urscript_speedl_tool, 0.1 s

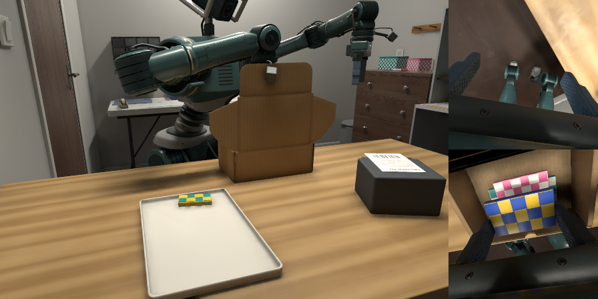R 95 172 774, 1 100 0, -96 1 -30, 82. L 445 86 1055, 0 100 0, -51 0 -86, 110. Base. Camera 288, -1 29 96, 100 2 0

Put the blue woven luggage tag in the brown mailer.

speedl(in_tool([-0.009, 0.006, 0.101, 0.00, 0.00, 0.00]), a=5) # right
rq_move(81) # right
speedl(in_tool([0.000, 0.000, 0.000, 0.00, 0.00, 0.00]), a=5) # left
rq_move(0) # left
set_base([0.000, 0.000, 0.00])
